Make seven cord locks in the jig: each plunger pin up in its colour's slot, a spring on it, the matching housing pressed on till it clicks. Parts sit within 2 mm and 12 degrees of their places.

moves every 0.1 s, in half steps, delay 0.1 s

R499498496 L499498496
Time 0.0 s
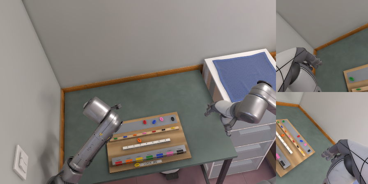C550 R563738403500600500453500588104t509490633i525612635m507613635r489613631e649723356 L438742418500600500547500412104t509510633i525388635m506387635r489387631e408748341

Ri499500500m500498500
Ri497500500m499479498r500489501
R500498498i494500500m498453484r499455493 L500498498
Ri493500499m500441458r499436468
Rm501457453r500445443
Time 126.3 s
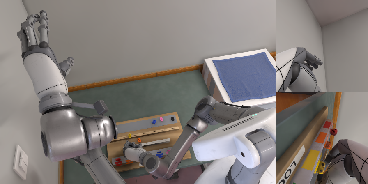C550 R471799417501550587400500501000t518541622i519559624m507547580r489543571e560744424 L446595370496517598537592486104t509510633i525388635m506387635r489387631e441685356

Rt501504501
Rt500501500i500499500
Rt501505498i501495497m500500499r500500499
Rm500500497r500500497
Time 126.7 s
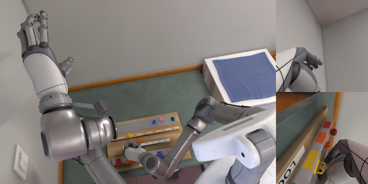C550 R471799417501550587400500501000t519544623i520556624m507547580r489543571e560744424 L446595370496517598537592486104t509510633i525388635m506387635r489387631e441685356

Rt501505498i501494497
Rt501506498m500500496r500500497
Rt501507497i501494497m500500497r500500497
Rt501508497i501493497m500500497r500500497
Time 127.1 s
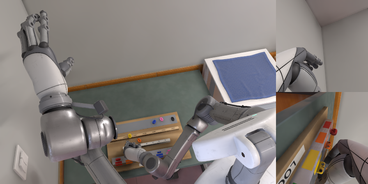C550 R471799417501550587400500501000t519544622i520555623m507547576r489543568e560744424 L446595370496517598537592486104t509510633i525388635m506387635r489387631e441685356

Rt501509496m500500497r500500497
Rt501509496i501492496m500500497r500501497
hold
Rt501510496m500500497r500501497
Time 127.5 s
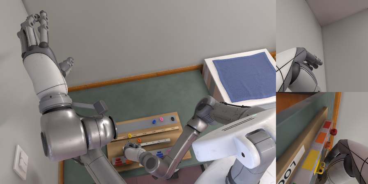C550 R471799417501550587400500501000t519544623i520555624m507547572r489544564e560744424 L446595370496517598537592486104t509510633i525388635m506387635r489387631e441685356

hold
hold
Rt501510496m500501498r500501498
hold
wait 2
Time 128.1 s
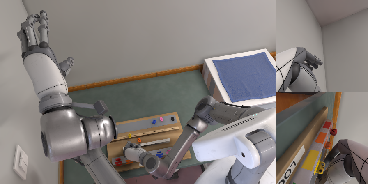C550 R471799417501550587400500501000t519544623i520555624m507548568r489546560e560744424 L446595370496517598537592486104t509510633i525388635m506387635r489387631e441685356

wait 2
Rt501505498i501496498
Rt500499500i500499500
Ri500501500
Rt500499500
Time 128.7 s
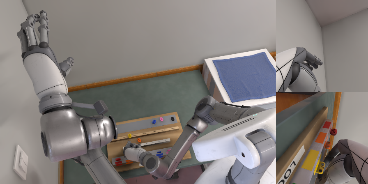C550 R471799417501550587400500501000t518544623i520555624m507548568r489546560e560744424 L446595370496517598537592486104t509510633i525388635m506387635r489387631e441685356

Rt500499500i500502500
Rt500498500i500503500
Rt499495500i499506501
Rt499496500i499506501
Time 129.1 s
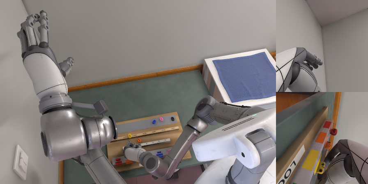C550 R471799417501550587400500501000t518541623i520558623m507548568r489546560e560744424 L446595370496517598537592486104t509510633i525388635m506387635r489387631e441685356

Rt500498500i499505501
Ri500502500
Rt501505500i500496500m499499512r500498511
Rt501506500i500495500
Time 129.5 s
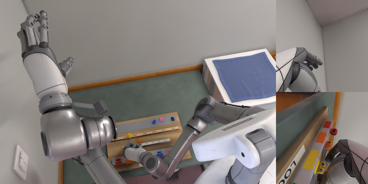C550 R471799417501550587400500501000t518540623i519561624m507547570r489545562e560744424 L446595370496517598537592486104t509510633i525388635m506387635r489387631e441685356

Rt501506500i500495500
Rt500503499i500497499
Rt501505498i501494497m500500499r500500499
Rm500500497r500500497
